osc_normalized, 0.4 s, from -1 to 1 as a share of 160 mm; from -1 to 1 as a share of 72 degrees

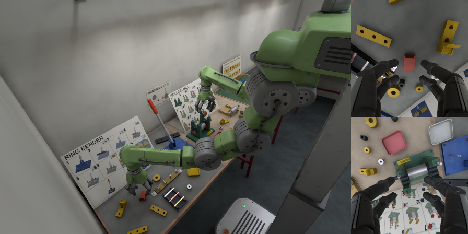R 524 -95 191, 1 1 -100, 29 96 1, 56, tips 19 -36 146, 18 36 146, -18 36 147, -18 -36 147. L 446 504 66, 0 0 -100, 76 65 0, 43, tips 18 29 147, 18 -29 147, -18 -29 147, -18 29 146. Base. Camera -61 698 841, 61 -55 -58, -71 -71 -7

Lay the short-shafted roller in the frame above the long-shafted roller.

[-0.035, -0.447, -0.065, 0.000, -0.002, -0.208, 0.10, 0.000, 0.000, 0.000, 0.000, 0.000, 0.000, 0.000, 0.000, 0.000, 0.000, 0.000, 0.000, 0.000, 0.000, 0.000, 0.000, 0.000, 0.000, 0.31, 0.000, 0.000, 0.000, 0.000, 0.000, 0.000, 0.000, 0.000, 0.000, 0.000, 0.000, 0.000, 0.000, 0.000, 0.000]
